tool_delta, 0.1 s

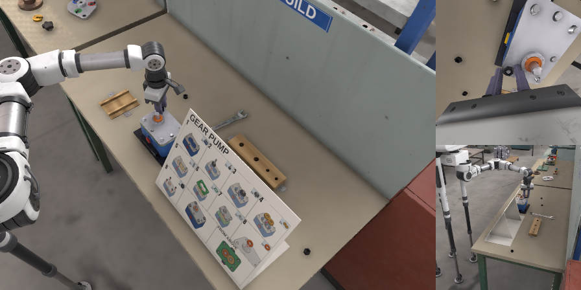R -161 898 768, 1 100 -1, -29 0 -96, 26. Base. Camera 998, 3 82 57, 100 -3 0

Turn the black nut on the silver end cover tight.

R500500500500500443500 B500500500
